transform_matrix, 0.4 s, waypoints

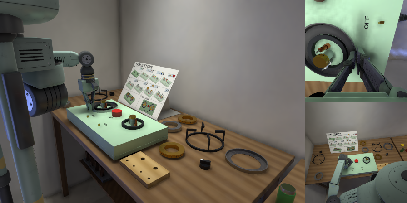R 537 200 87, 3 0 -100, -98 20 -3, 2. Base. Camera -51 -640 445, 76 57 -31, 61 -79 3
matrix: -0.203 -0.979 0.030 0.537 -0.979 0.203 0.005 0.200 -0.011 -0.028 -1.000 0.087; gripper: 0.002
base: 0.000 0.000 0.000

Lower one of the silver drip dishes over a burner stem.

matrix: -0.203 -0.979 0.025 0.537 -0.979 0.204 0.013 0.200 -0.018 -0.022 -1.000 0.086; gripper: 0.017
